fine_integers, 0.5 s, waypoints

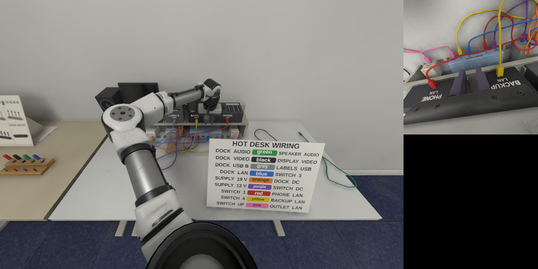R 852 -40 160, 24 1 -97, -1 100 0, 24. Base. Head 0 43. Camera 253 0 622, 73 0 -68, 0 -100 0
85190,-4033,15988,-71,28970,70,2400,0,0,0,-13,7506

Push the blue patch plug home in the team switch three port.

85875,-4325,4016,-63,28992,16,2400,6,1,0,-22,7506
